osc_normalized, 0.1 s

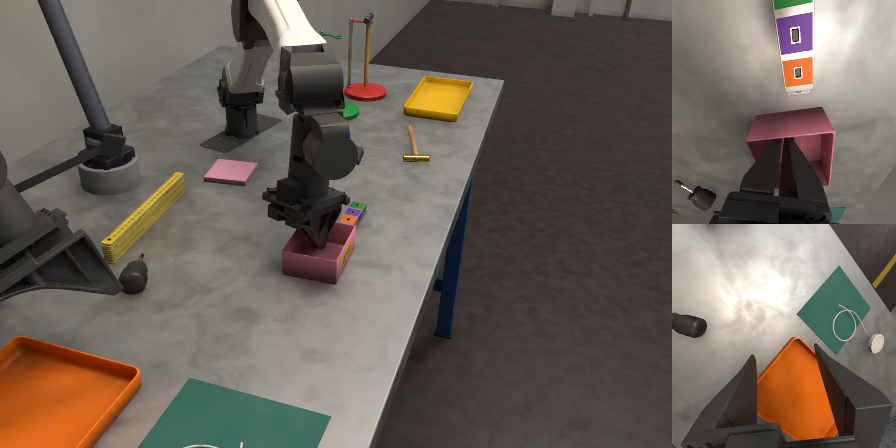R 340 -320 918, 44 16 -89, 85 -40 34, 75. L 422 5 816, -2 -15 -99, 99 -15 0, 4. Camera 839 -708 1340, -41 75 -51, 87 49 2

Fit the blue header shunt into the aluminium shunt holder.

[0.000, 0.000, 0.000, 0.000, 0.000, 0.000, -1.00, 0.002, -0.002, 0.049, 0.000, 0.000, 0.000, 0.92]
